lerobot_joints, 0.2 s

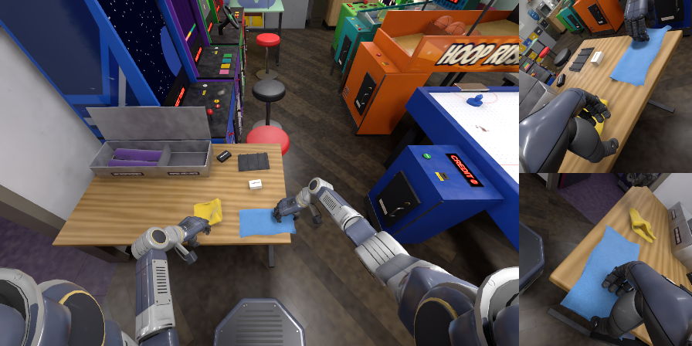R joints 21 37 -54 36 70 -63 -98, 485 -123 18, 0 -7 -100, -4 100 -7, 50, tips 15 14 125, 21 80 125, 4 79 125, -13 79 122, -27 82 109. L joints 32 -13 -9 99 30 -65 -61, 372 215 102, 0 -1 -100, -87 49 0, 35, tips 15 -22 124, 21 -72 125, 4 -72 125, -13 -72 121, -27 -74 109. Torso joints 780. Base. Head 0 52. Camera 108 0 834, 61 0 -79, 0 -100 0
{"right_j1.pos": 20.7, "right_j2.pos": 36.7, "right_j3.pos": -54.3, "right_j4.pos": 35.7, "right_j5.pos": 69.7, "right_j6.pos": -63.0, "right_j7.pos": -97.9, "right_grip.pos": 52, "right_thumb_x.pos": 14.9, "right_thumb_y.pos": 14.2, "right_thumb_z.pos": 124.6, "right_index_x.pos": 20.5, "right_index_y.pos": 79.7, "right_index_z.pos": 125.4, "right_middle_x.pos": 3.9, "right_middle_y.pos": 79.3, "right_middle_z.pos": 125.0, "right_ring_x.pos": -12.8, "right_ring_y.pos": 79.2, "right_ring_z.pos": 122.0, "right_little_x.pos": -27.3, "right_little_y.pos": 81.5, "right_little_z.pos": 108.8, "left_j1.pos": 32.0, "left_j2.pos": -13.3, "left_j3.pos": -8.7, "left_j4.pos": 98.7, "left_j5.pos": 30.3, "left_j6.pos": -65.1, "left_j7.pos": -61.4, "left_grip.pos": 37, "left_thumb_x.pos": 14.8, "left_thumb_y.pos": -21.7, "left_thumb_z.pos": 124.1, "left_index_x.pos": 20.9, "left_index_y.pos": -72.0, "left_index_z.pos": 125.4, "left_middle_x.pos": 3.8, "left_middle_y.pos": -72.3, "left_middle_z.pos": 124.9, "left_ring_x.pos": -12.8, "left_ring_y.pos": -72.0, "left_ring_z.pos": 121.5, "left_little_x.pos": -27.4, "left_little_y.pos": -74.2, "left_little_z.pos": 109.3, "t1.pos": 780.3, "forward.pos": 0.0, "left.pos": 0.0, "turn_left.pos": 0.0, "pan.pos": 0.0, "tilt.pos": 52.0}

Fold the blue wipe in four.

{"right_j1.pos": 20.8, "right_j2.pos": 36.7, "right_j3.pos": -54.3, "right_j4.pos": 35.5, "right_j5.pos": 69.6, "right_j6.pos": -63.0, "right_j7.pos": -98.1, "right_grip.pos": 51, "right_thumb_x.pos": 15.0, "right_thumb_y.pos": 14.3, "right_thumb_z.pos": 124.6, "right_index_x.pos": 20.6, "right_index_y.pos": 77.6, "right_index_z.pos": 125.4, "right_middle_x.pos": 3.9, "right_middle_y.pos": 79.2, "right_middle_z.pos": 125.0, "right_ring_x.pos": -12.7, "right_ring_y.pos": 78.6, "right_ring_z.pos": 122.0, "right_little_x.pos": -27.2, "right_little_y.pos": 81.7, "right_little_z.pos": 108.8, "left_j1.pos": 32.0, "left_j2.pos": -13.3, "left_j3.pos": -8.7, "left_j4.pos": 98.7, "left_j5.pos": 30.3, "left_j6.pos": -65.1, "left_j7.pos": -61.4, "left_grip.pos": 37, "left_thumb_x.pos": 14.9, "left_thumb_y.pos": -21.3, "left_thumb_z.pos": 124.1, "left_index_x.pos": 20.9, "left_index_y.pos": -72.2, "left_index_z.pos": 125.4, "left_middle_x.pos": 3.8, "left_middle_y.pos": -72.4, "left_middle_z.pos": 124.9, "left_ring_x.pos": -12.7, "left_ring_y.pos": -72.1, "left_ring_z.pos": 121.4, "left_little_x.pos": -27.3, "left_little_y.pos": -74.4, "left_little_z.pos": 109.3, "t1.pos": 780.2, "forward.pos": 0.0, "left.pos": 0.0, "turn_left.pos": 0.0, "pan.pos": -0.1, "tilt.pos": 52.0}
